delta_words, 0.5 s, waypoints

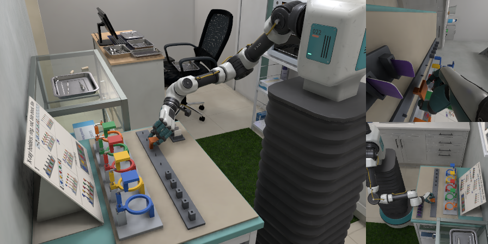R -121 631 1020, -71 63 -31, 39 -2 -92, 28, tips 15 17 125, 15 77 125, 7 43 74, -10 40 66, -22 39 59. Base. Camera 686, 0 48 88, 100 1 0

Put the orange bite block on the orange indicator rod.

R right 0 close 21t500505500i500490501m500500499r500500500l500500500 B500500499
